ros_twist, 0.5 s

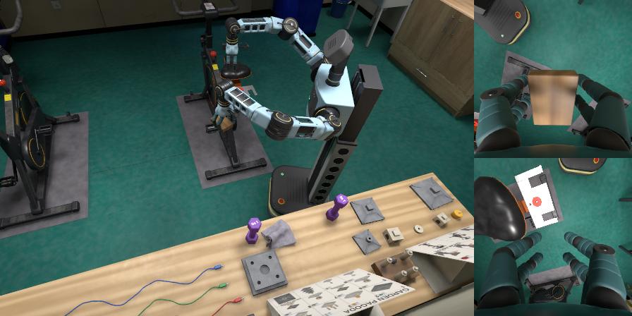R 573 -220 290, 0 0 -100, -12 99 0, 33, tips 18 -24 131, 19 24 131, -19 24 131, -19 -24 131. L 549 183 215, 0 -2 -100, 67 75 -1, 64, tips 19 40 131, 19 -40 131, -19 -40 131, -19 40 131. Base. Camera 398 1178 1206, 5 -62 -78, -99 -13 4

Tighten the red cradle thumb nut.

right_twist: {linear: {x: -0.001, y: -0.003, z: 0.000}, angular: {x: 0.00, y: 0.00, z: 0.00}}
right_gripper: {position: 0.033}
right_thumb: {thumb_x: 0.000, thumb_y: 0.000, thumb_z: 0.000}
right_index: {index_x: 0.000, index_y: 0.000, index_z: 0.000}
right_middle: {middle_x: 0.000, middle_y: 0.000, middle_z: 0.000}
right_ring: {ring_x: 0.000, ring_y: 0.000, ring_z: 0.000}
left_twist: {linear: {x: 0.000, y: -0.003, z: 0.001}, angular: {x: 0.00, y: 0.00, z: 0.00}}
left_gripper: {position: 0.049}
left_thumb: {thumb_x: 0.000, thumb_y: 0.000, thumb_z: 0.000}
left_index: {index_x: 0.000, index_y: 0.000, index_z: 0.000}
left_middle: {middle_x: 0.000, middle_y: 0.000, middle_z: 0.000}
left_ring: {ring_x: 0.000, ring_y: 0.000, ring_z: 0.000}
cmd_vel: {linear: {x: -0.017, y: 0.088}, angular: {z: 0.109}}
